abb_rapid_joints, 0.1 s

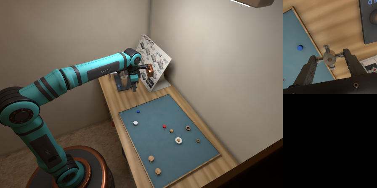R joints 0 0 97 0 82 29, 659 0 142, 0 0 -100, 48 88 0, 57. Camera 214 -563 825, 46 51 -73, 74 -67 0
MoveAbsJ [-0.3,0.3,97.5,-0.3,82.0,28.9], vmax, fine, tool0;
g_MoveTo 57.3;

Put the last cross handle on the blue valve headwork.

MoveAbsJ [-6.2,2.4,93.5,0.0,84.3,33.8], vmax, fine, tool0;
g_MoveTo 46.3;
